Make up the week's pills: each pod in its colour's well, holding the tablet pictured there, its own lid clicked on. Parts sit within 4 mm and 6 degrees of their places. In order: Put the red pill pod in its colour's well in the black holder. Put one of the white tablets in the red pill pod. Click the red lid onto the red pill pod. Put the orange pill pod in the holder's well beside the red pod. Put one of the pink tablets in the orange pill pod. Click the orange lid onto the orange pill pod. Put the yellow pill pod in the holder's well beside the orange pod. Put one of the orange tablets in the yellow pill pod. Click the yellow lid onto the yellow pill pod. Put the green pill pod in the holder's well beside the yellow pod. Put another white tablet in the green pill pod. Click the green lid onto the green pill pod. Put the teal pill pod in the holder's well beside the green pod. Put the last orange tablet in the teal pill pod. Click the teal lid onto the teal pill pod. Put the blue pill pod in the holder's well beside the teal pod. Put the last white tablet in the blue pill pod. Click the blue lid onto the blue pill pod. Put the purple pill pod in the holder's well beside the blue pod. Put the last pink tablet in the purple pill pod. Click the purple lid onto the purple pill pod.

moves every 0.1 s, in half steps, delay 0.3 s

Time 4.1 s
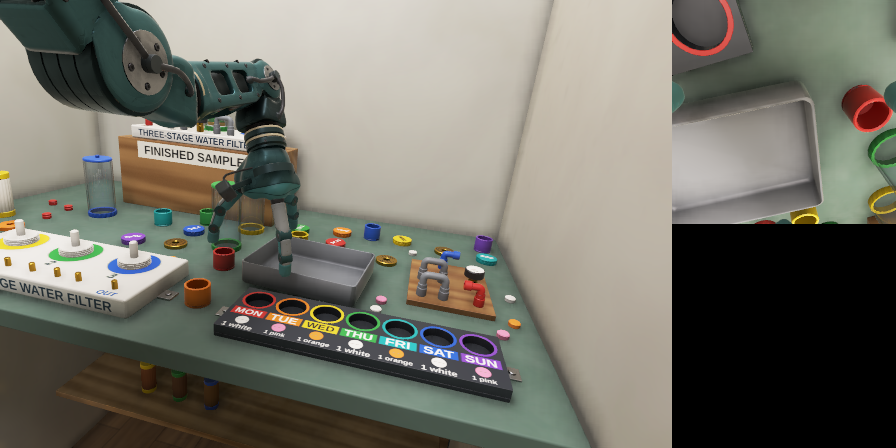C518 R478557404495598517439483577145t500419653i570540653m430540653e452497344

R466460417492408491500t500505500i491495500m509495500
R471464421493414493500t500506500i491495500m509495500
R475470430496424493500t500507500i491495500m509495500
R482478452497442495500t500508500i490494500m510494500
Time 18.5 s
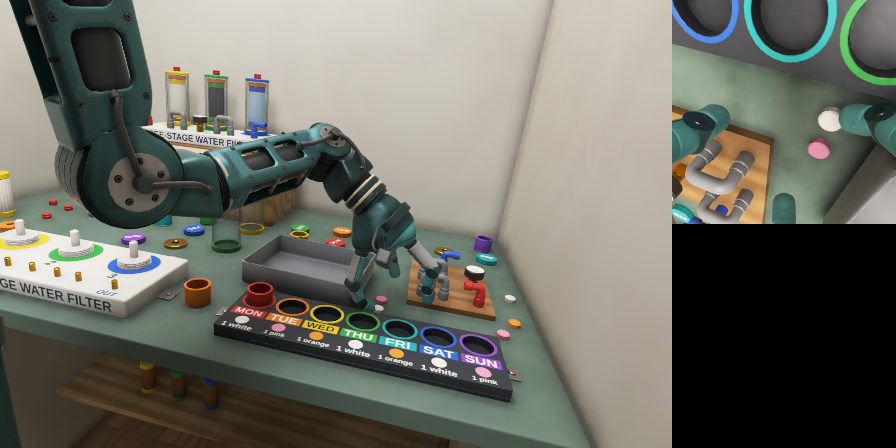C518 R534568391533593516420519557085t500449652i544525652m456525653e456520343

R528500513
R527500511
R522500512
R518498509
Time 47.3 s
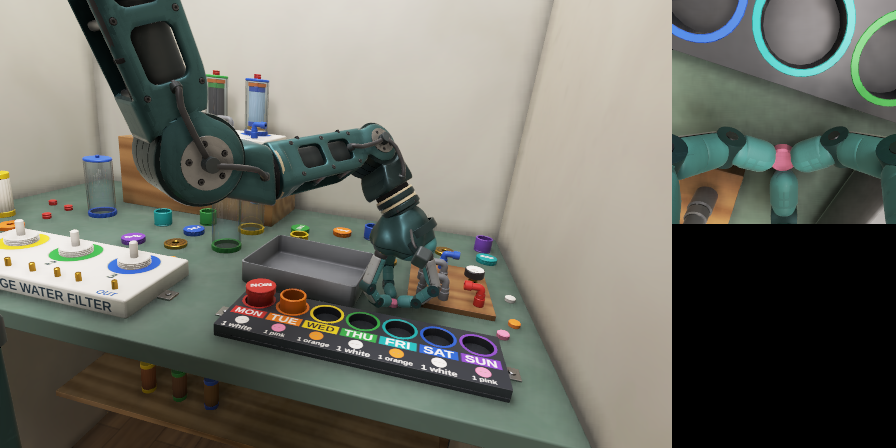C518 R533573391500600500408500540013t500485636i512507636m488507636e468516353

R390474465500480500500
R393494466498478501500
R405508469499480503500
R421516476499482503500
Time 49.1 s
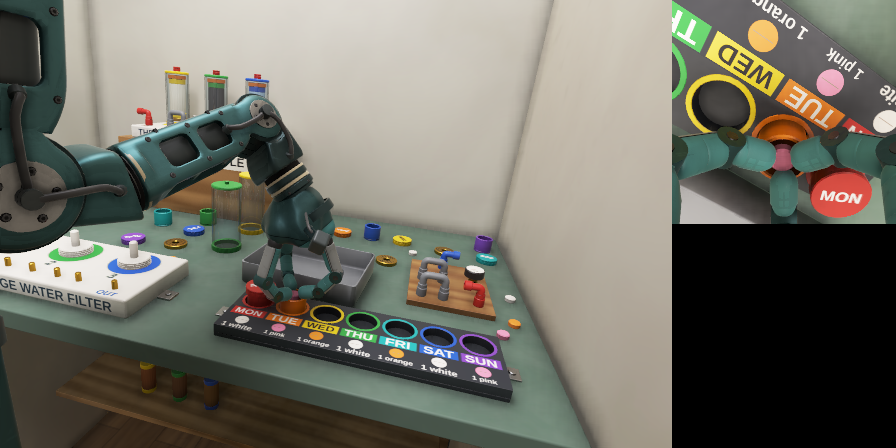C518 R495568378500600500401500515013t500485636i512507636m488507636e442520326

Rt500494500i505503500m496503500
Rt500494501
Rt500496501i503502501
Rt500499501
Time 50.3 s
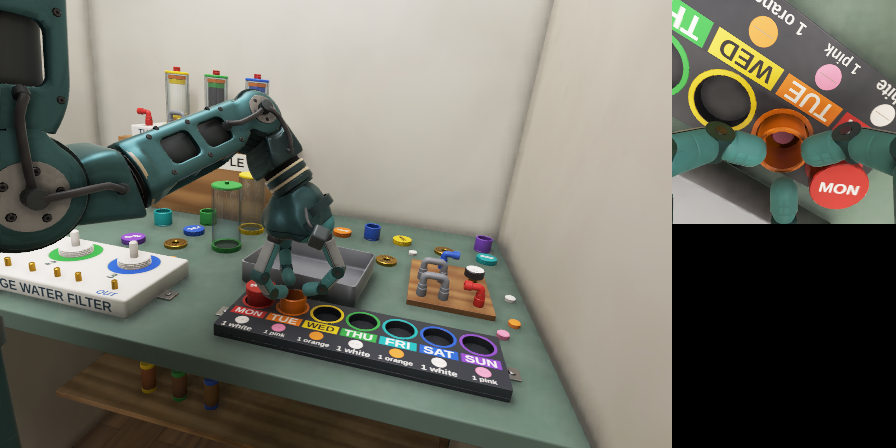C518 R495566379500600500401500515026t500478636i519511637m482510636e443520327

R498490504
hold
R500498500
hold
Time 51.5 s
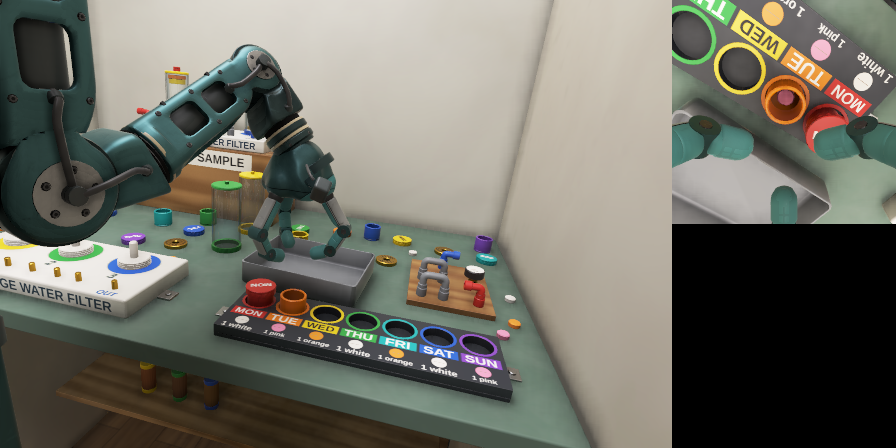C518 R494551382500600500401500513046t500468637i527516637m473516637e446521332

R534424583500448500500
R539454599498440501500
R543480608500438500500
R543494604502440499500
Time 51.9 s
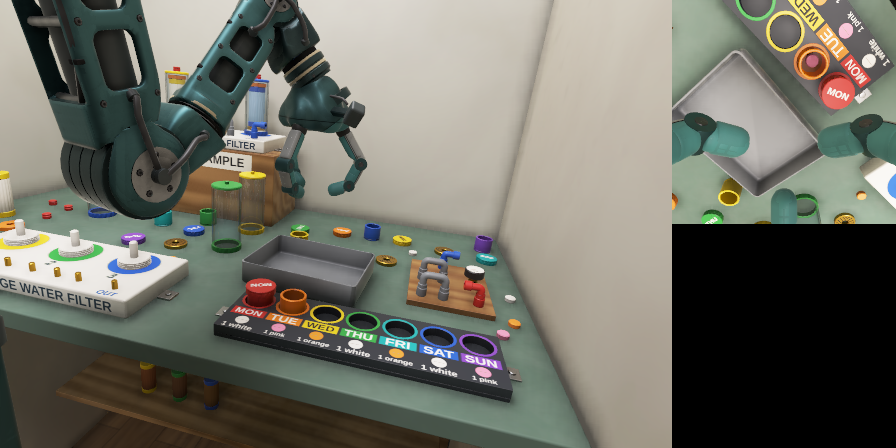C518 R499531394500600500401500488050t500466638i529516638m471517638e455519348

R537500591503448501500
R527502569503462501500
R517502544503476501500
R509502521502488499500
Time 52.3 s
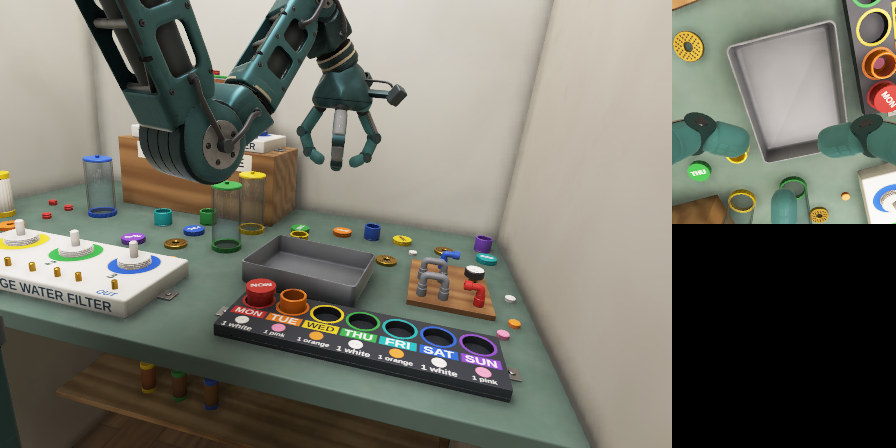C518 R507526416500600499416500446050t500466638i529516638m471517638e466513364

R502502506502496499500
hold
hold
hold
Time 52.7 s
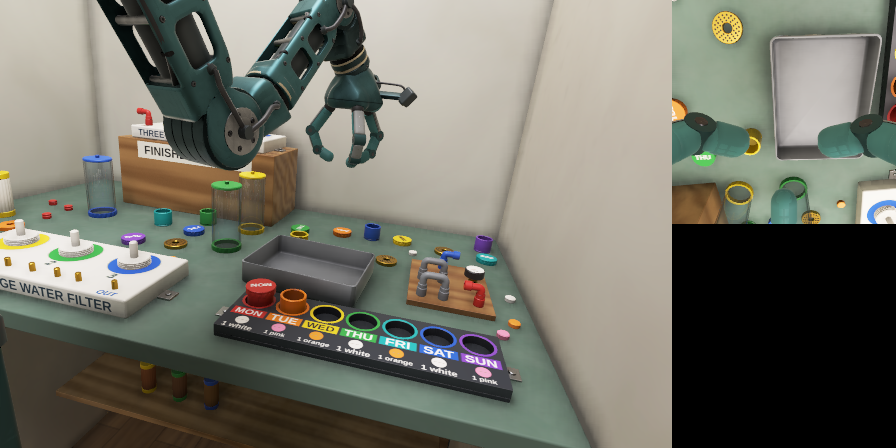C518 R511526425500600500425500433050t500466638i529516638m471517638e470510370

R500508500e500508500
R500520500e500520500
R500534500e500534500
R500546500e499542498
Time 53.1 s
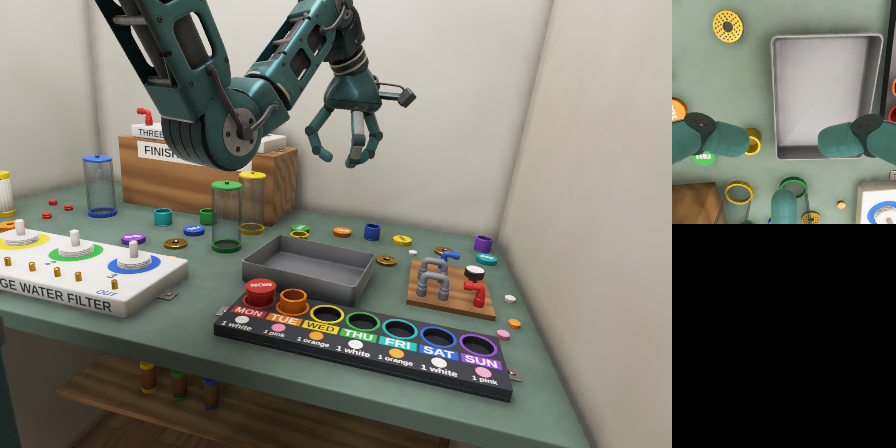C518 R510527425500600500426500433050t500466638i529516638m471517638e470510369

R500554500e498546497
R500550500e498544497
R500542500e500540500
R500540500e500540500
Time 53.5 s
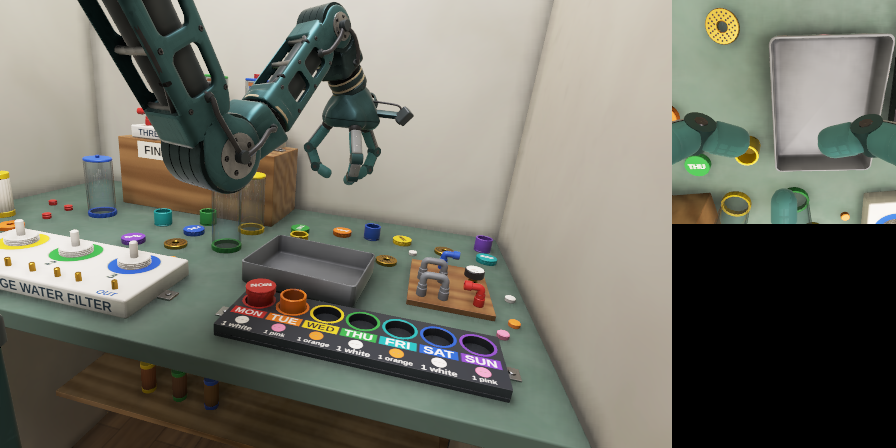C518 R510535425500600500426500433050t500466638i529516638m471517638e469517369

R500540500e501540502
R500542500e500542500
R500540500e500542500
R500538500e501540502
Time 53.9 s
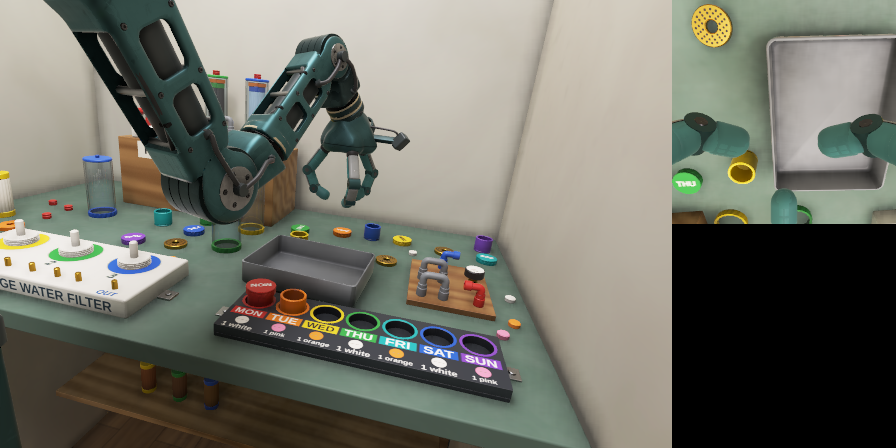C518 R510545425500600500425500433050t500466638i529516638m471517638e469526368

R500538500e501540502
R500536500e502540503
R500528500e504536507
hold
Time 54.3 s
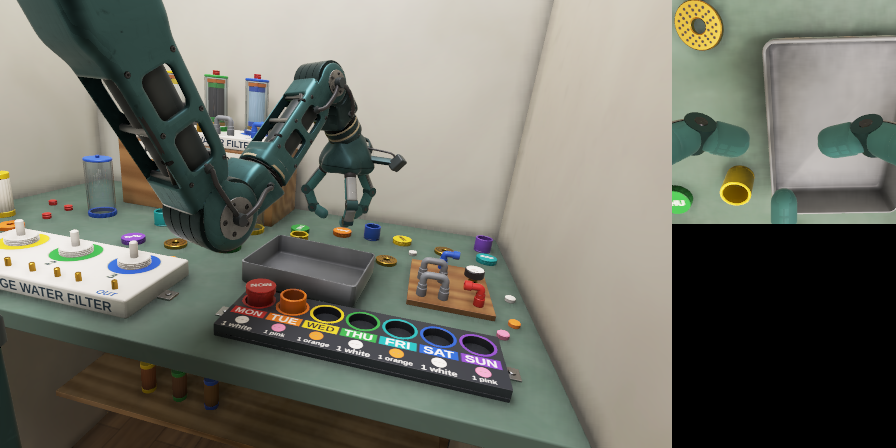C518 R510554425500600500425500433050t500466638i529516638m471517638e469535369

R500502500
hold
hold
hold
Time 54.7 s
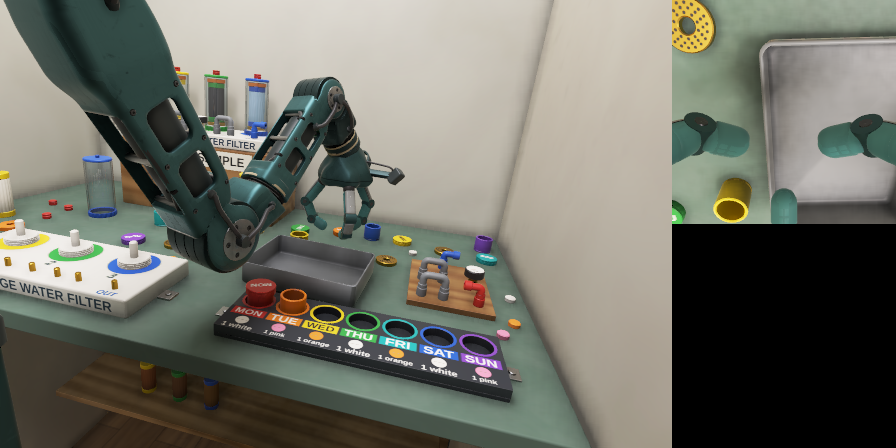C518 R511558425500600500425500433050t500466638i529516638m471517638e470542369

R501494504
R501486516500498500500
R503486541500494500500
R504492567500492500500
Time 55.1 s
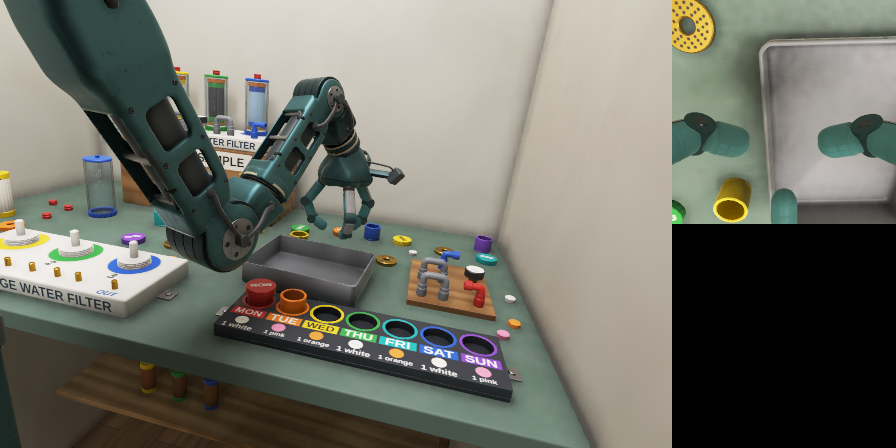C518 R510558425500600500425500433050t500466638i529516638m471517638e470542369

R506496592500490500500
R508498610500488500500
R509504619500488500500
R509516619502488499500
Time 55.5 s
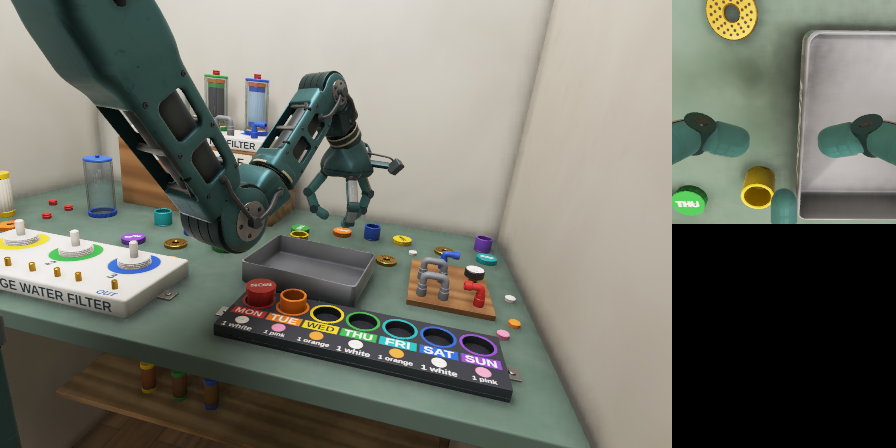C518 R511556435500600500429500430050t500466638i529516638m471517638e472538376

R509534607503490501500
R506548592503494501500
R504556564502496499500
R502556539
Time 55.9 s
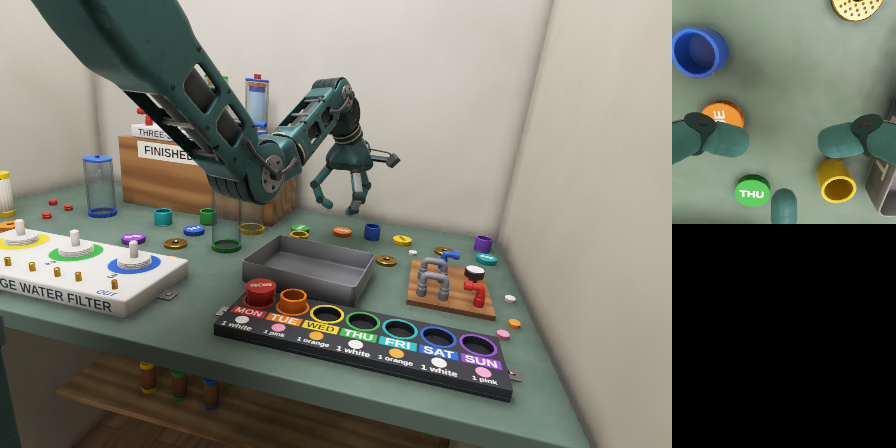C518 R513558460500600499435499424050t500466638i529516638m471517638e475526390

R502546518
R502532506
R500518500
hold
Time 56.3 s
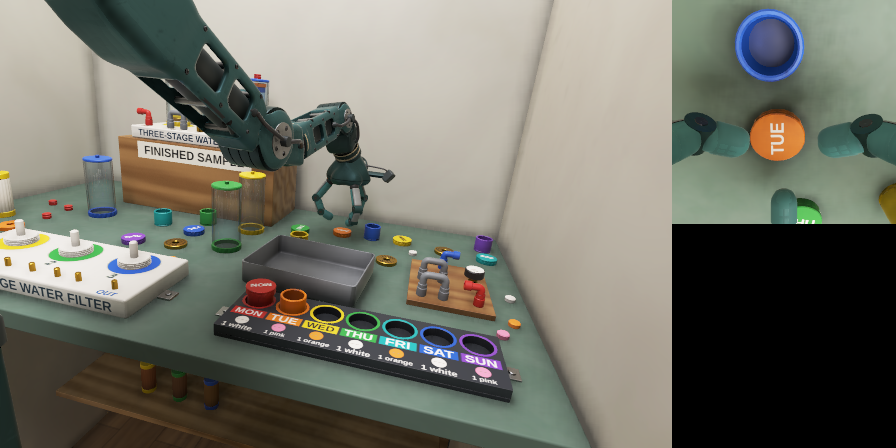C518 R514569473499600498437498422050t500466638i529516638m471517638e476515399

hold
hold
R501506502
R501514502
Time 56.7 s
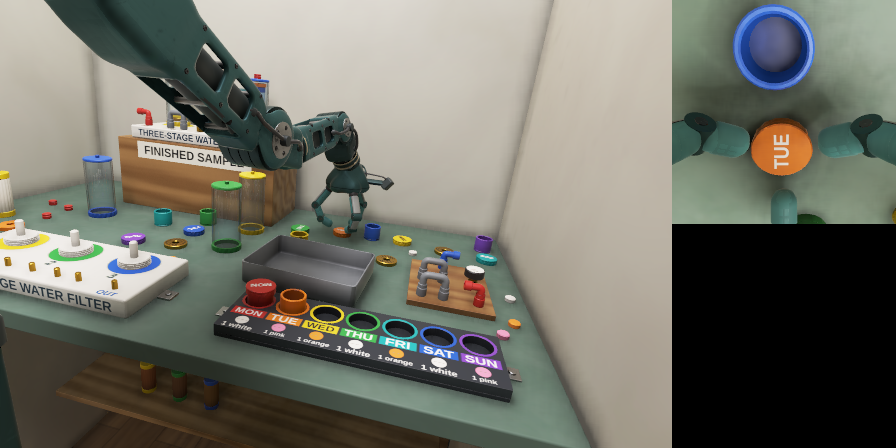C518 R514573473500600499437499422050t500466638i529516638m471517638e476515399

R501518502
R500520500t500504499i498499499m502499499
R500514500t500506499i496498499m504498499
R499510498t500505499
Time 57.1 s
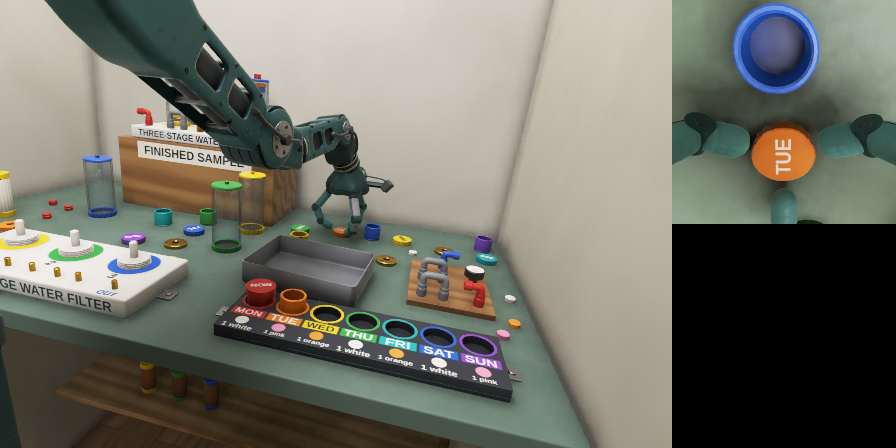C518 R514575473500600499437499422050t500466638i529516638m471517638e476515399

R500504500i496498499
Rt500502500i495497500m502499500
R502500499t500506498i495497497m506497497
R502498499t500514494i486492491m516491491
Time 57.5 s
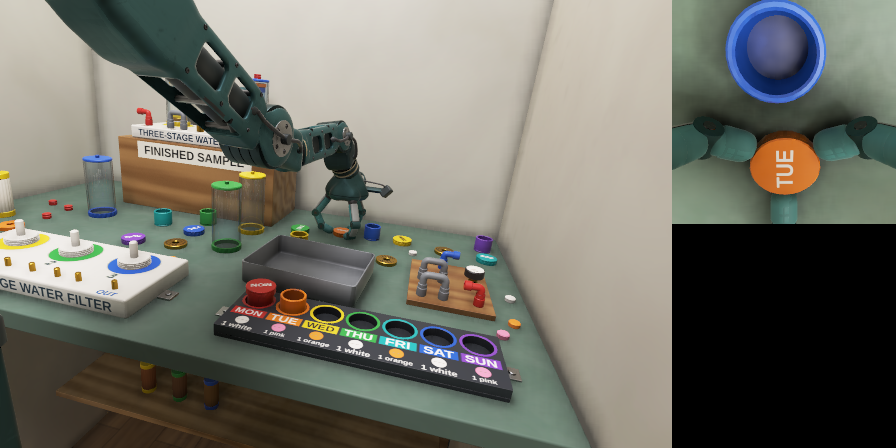C518 R514577473500600500437500422042t500472637i526515637m474515637e476515400

R500486500t500520488i478487482m524486482
R498468497t500520487i476486481m525485480
R494448484500506500500m525486481
R491436465500516500500i476486482m524486483
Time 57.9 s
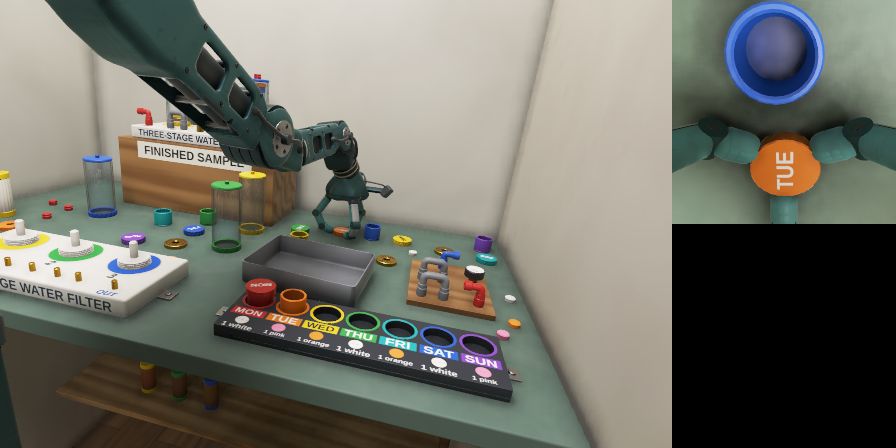C518 R514577473500600499437499422038t500474636i524514636m476514636e476515400

R481434436500532500500
R475444411500544500500
R468464391498552501500
R465482382498558501500
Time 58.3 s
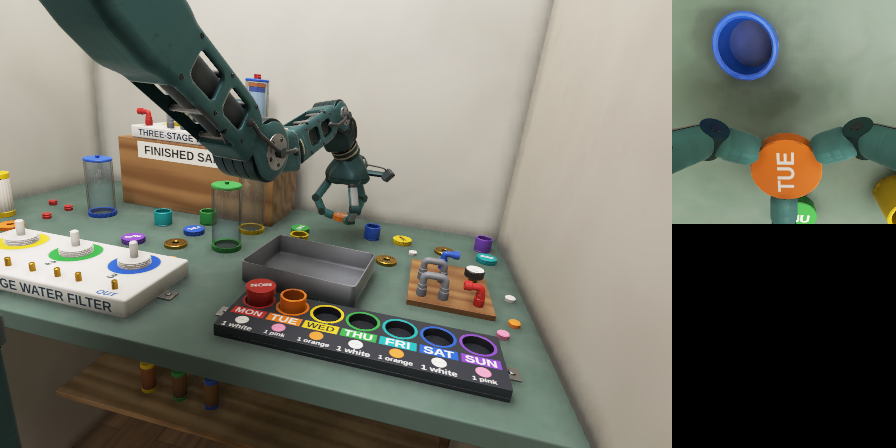C518 R513565468500600500431500428037t500475636i524514635m476514635e475519397

R468494387498556501500
R472500401498550501500
R479502425497538502500
R487502451497526502500
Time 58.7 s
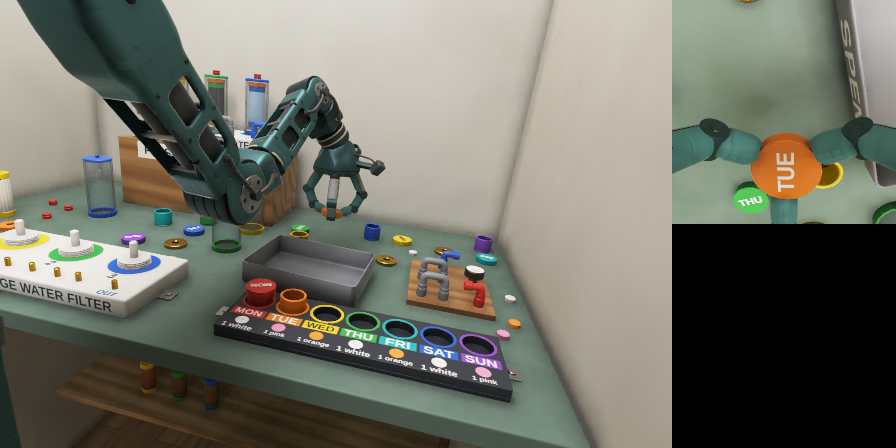C518 R506558444500600501408501460037t500475636i524514635m476514635e469532386

R494502477497514499500
hold
hold
R500500500498500501500
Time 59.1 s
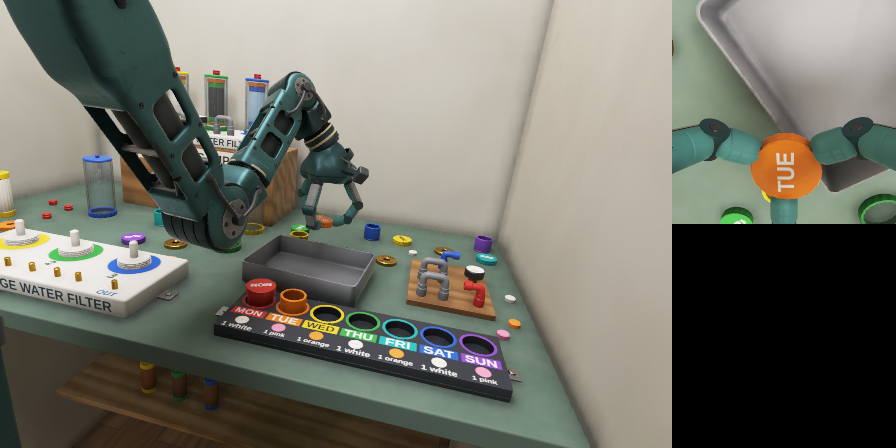C518 R502558430500600501401500484037t500475636i524514635m476514635e465539377

hold
hold
R500494500t500519487i476487483m524487484
R500480500e500482500
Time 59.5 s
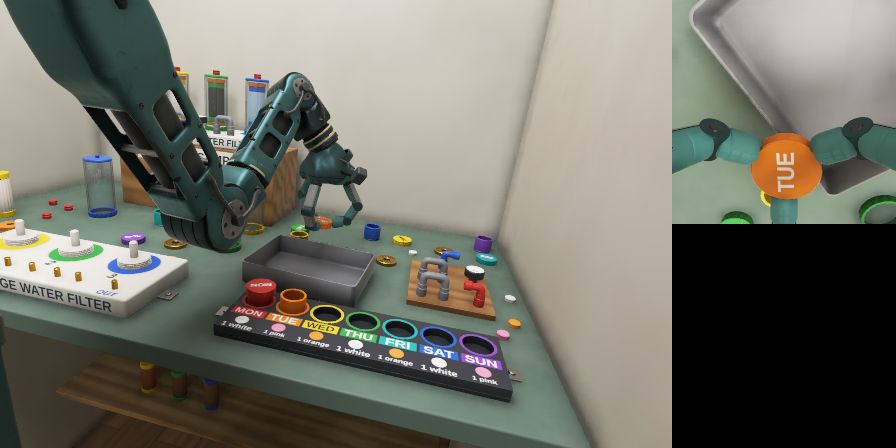C518 R502559430500600500401500485037t500475636i524514635m476514635e465539377

R500466500e499466498
R500456500e500456500
R499448498e502454503
R500448500e502454503
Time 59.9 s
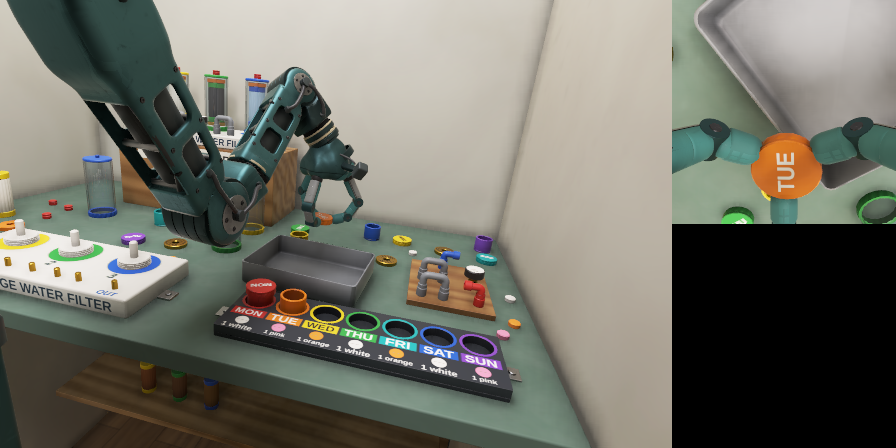C518 R502555430500600500401500485037t500475636i524514635m476514635e465538378

R500456500e501458502
R500460500e500460500
R500460500e500460500
R500462500e499460498
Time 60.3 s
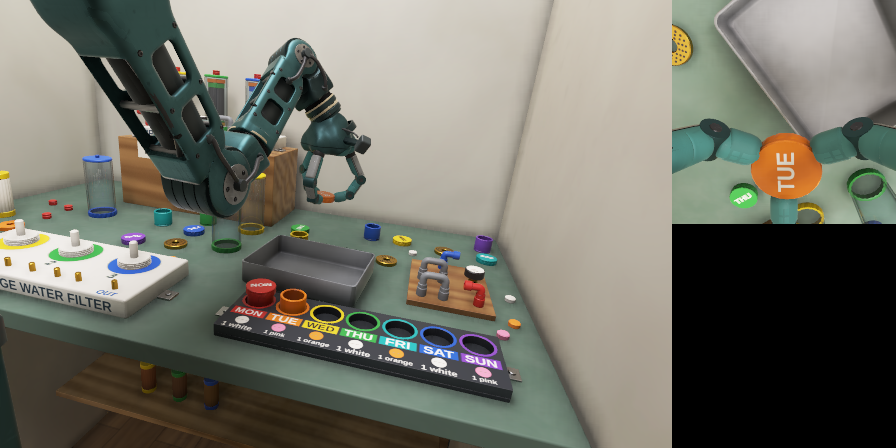C518 R502545430500600500401500485037t500475636i524514635m476514635e465528378

R500462500e499460498
R500458500e500458500
R500458500t500519486i476487483m524487485e500458500
R500462500e499460498
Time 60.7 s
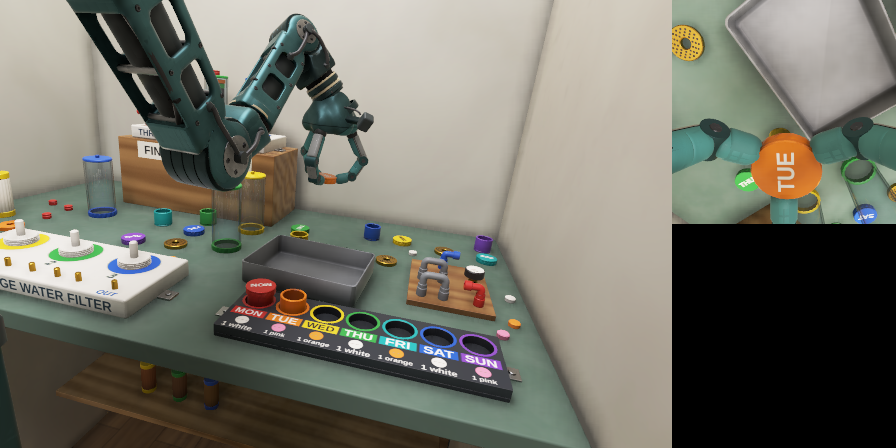C518 R502536430500600500401500485037t500475636i524514635m476514635e465519378

R500470500e498462494
R500484500e498476494
hold
hold
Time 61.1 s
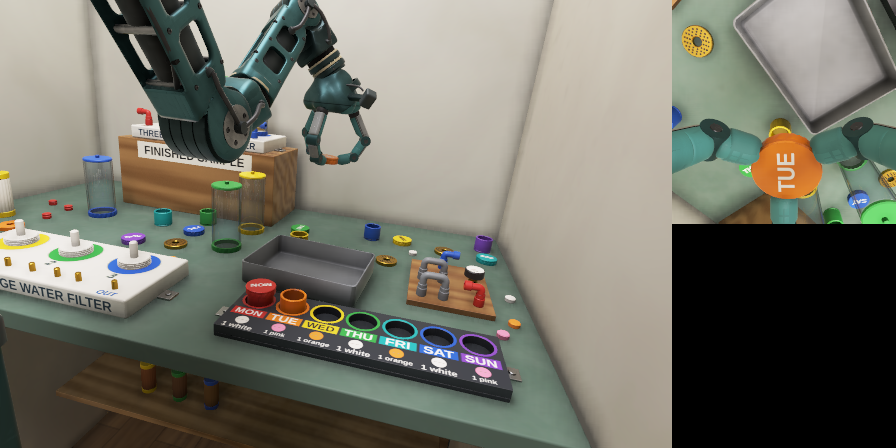C518 R502527430500600500401500485037t500475636i524514635m476514635e465510378

Ri476487483m524487484
Ri476487483m524487484
Ri476488483m524488484
R507498496500502500500t500519486i476488483m524488484
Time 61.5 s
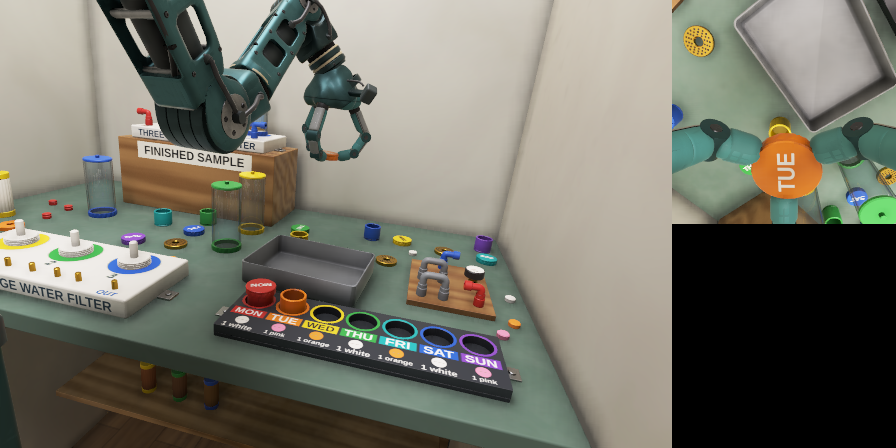C518 R502526430500600500401500485037t500475636i524514635m476514635e465507377

R520498487500506500500i476488483m524488484
R532500465500512500500i476488483m524488484
R536500438500518500500i475488483m524488484
R525502411500520500500i475488483m524488485
R507506392500520500500i475488484m524488485
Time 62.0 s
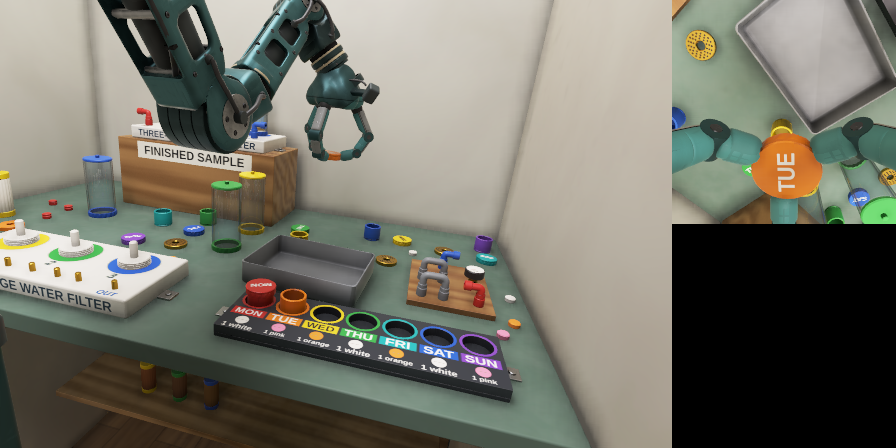C518 R504526429500600500401500487037t500475636i524514635m476514635e466507377

R484522386498518501500i475488484m524488485
R469542388498516501500i475488484m524488485
R460562397497514499500i475488483m525488485
R456578409497512499500i475488483m525488485
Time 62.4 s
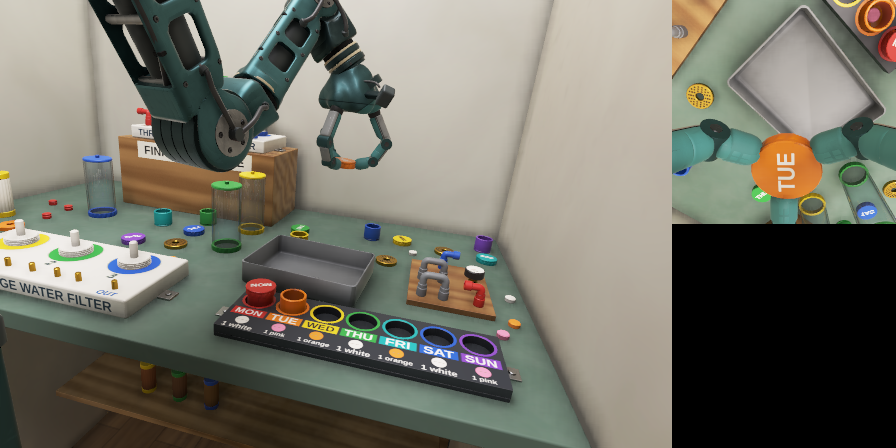C518 R509527411500600501400500501037t500475636i524514635m476514635e466512367

R457592425500508500500i475488483m525488484
R463600441500506500500i475488483m525488484
R472596458i475488483m525488484
R484584477500504500500i475488483m525488484
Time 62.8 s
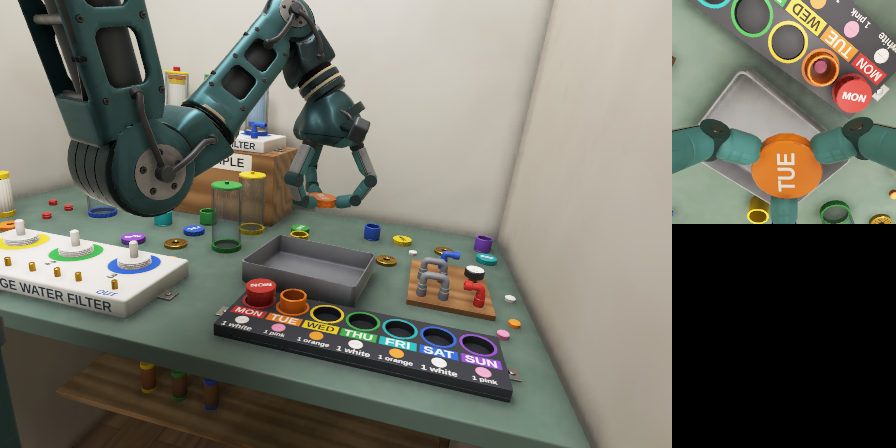C518 R501539389500600500401500512037t500475636i524514635m476514636e455519345

R493564490500502500500i475488483m525488484
R498544497i475488483m525488484
R500524500i475488483m525488484
R500508500i475488483m525488484
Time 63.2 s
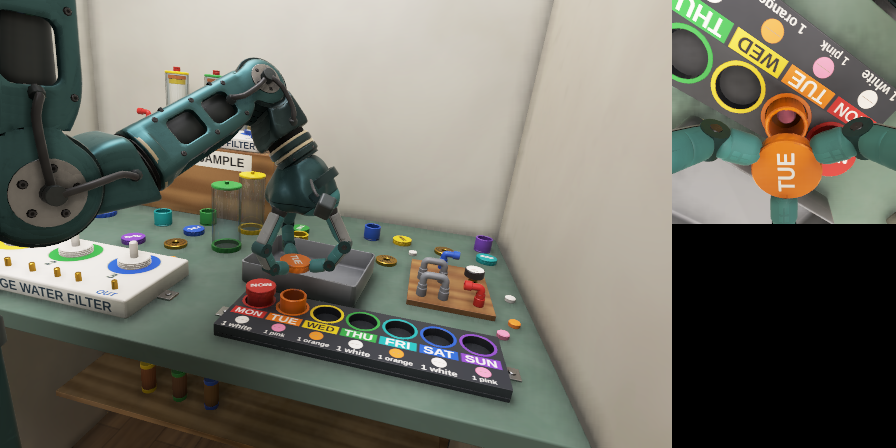C518 R495560379499600500401499515037t500475636i524514635m476514636e444520329

Rt500519485i475488483m525488484
Ri475489483m525488484
Ri475489483m525488484
R501504502i475489483m525488484
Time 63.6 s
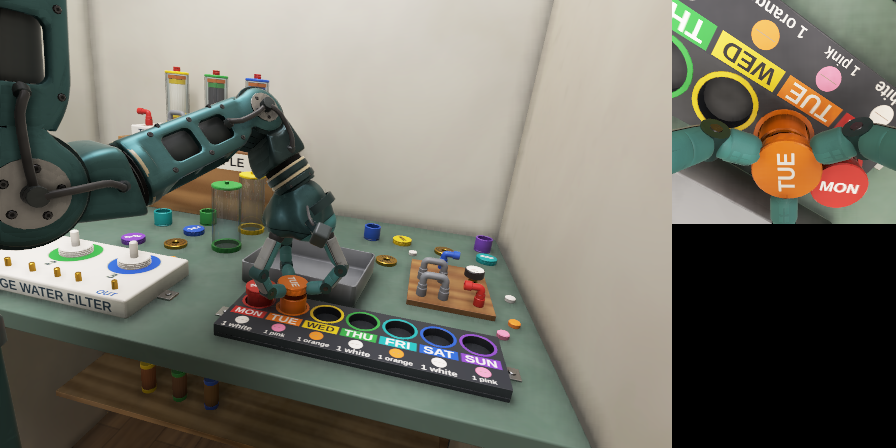C518 R495566379499600500401499515037t500475636i524514635m476514636e443520327

R504508502i475489483m525489484
R506512501i475489483m525489484
R503514501i475489483m525489484
R500516500i475489483m525489484
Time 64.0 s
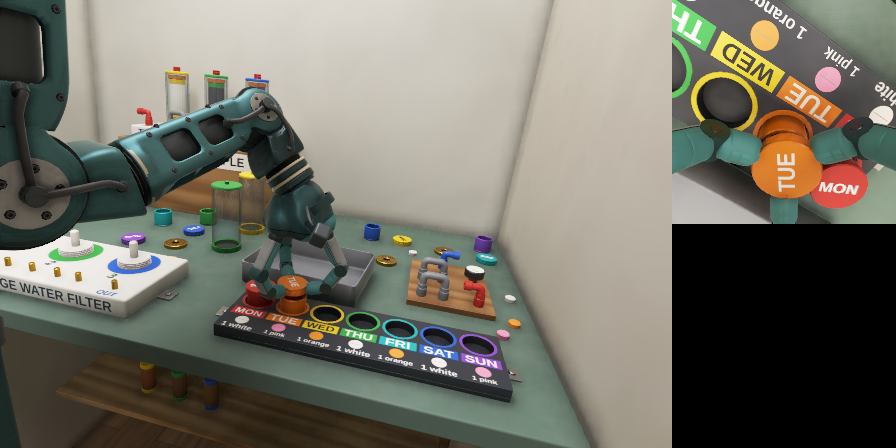C518 R495566379499600500401499515037t500475636i524514635m476514636e443520327

R499516498i475489483m525489484
R500518500i475489483m525489484
R500522500i475489484m525489484
R497526499t500519487i475489485m525489485
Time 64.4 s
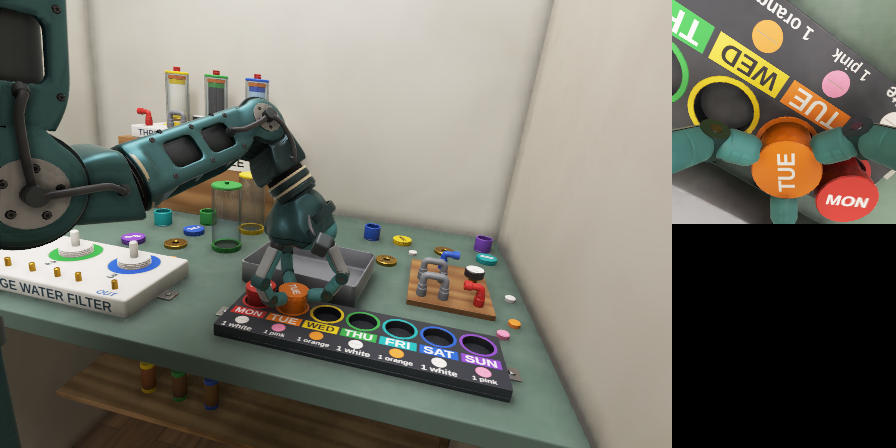C518 R496569379499600500401499515037t500475636i524514635m476514635e442520327

R497528499t500517491i477486484m524486483
R499528498
hold
R497516499t500517493i477487487m523487486
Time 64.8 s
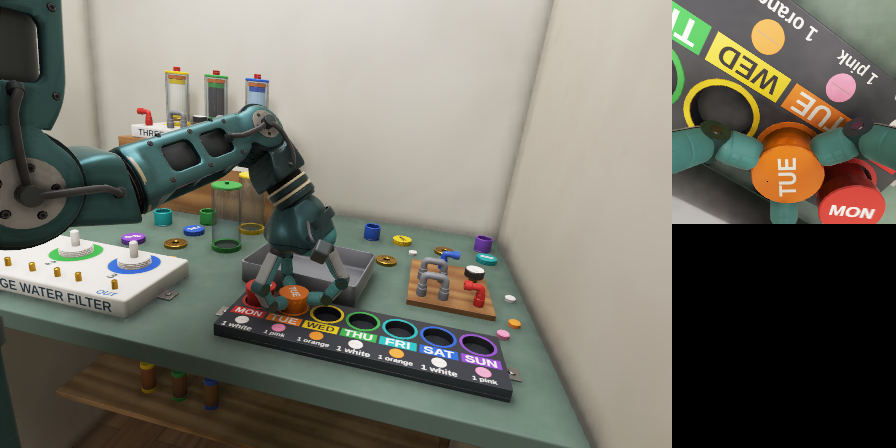C518 R496571379500600501401500515036t500476633i524514634m476514634e442520327

R497500499
R499492498
R500486500
R499484498t500518489i476486484m524486484
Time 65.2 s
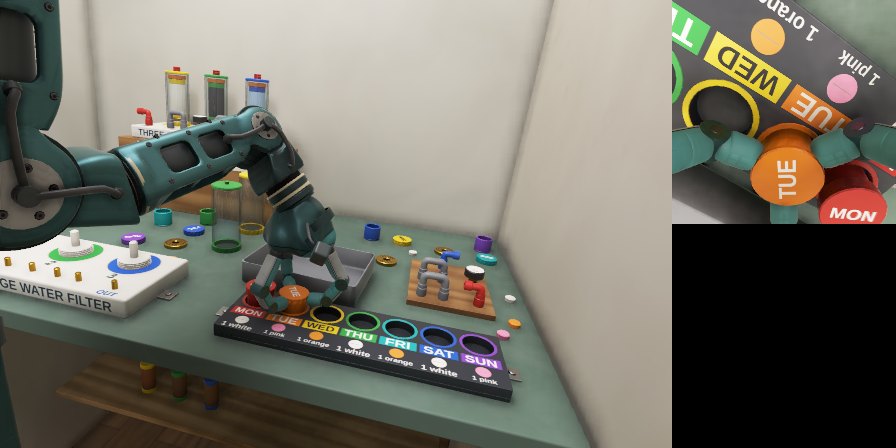C518 R496571379501600501401500515036t500476633i524514632m476514633e442520327

R497486499
hold
R500498500
hold
